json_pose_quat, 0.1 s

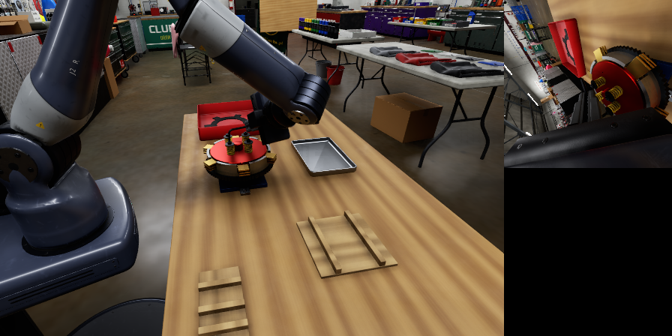R 486 19 966, -6 87 -50, -2 -50 -87, 4. Base. Camera 199 -564 1228, 38 77 -51, 89 -46 -4
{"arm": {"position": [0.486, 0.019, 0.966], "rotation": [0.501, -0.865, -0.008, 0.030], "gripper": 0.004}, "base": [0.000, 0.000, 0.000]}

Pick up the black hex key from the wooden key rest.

{"arm": {"position": [0.485, 0.019, 0.965], "rotation": [0.500, -0.865, -0.009, 0.030], "gripper": 0.000}}
